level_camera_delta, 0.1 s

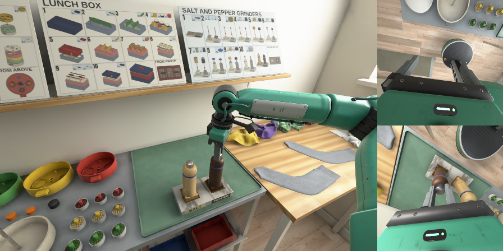R 107 370 432, 1 100 0, -46 0 -89, 25. L -460 232 28, 0 100 0, 93 0 37, 110. Base. Head -22 30. Camera 568, 0 50 86, 100 0 0

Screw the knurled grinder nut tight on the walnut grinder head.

R500500500500504500475 L500500500 B500500500 E500500
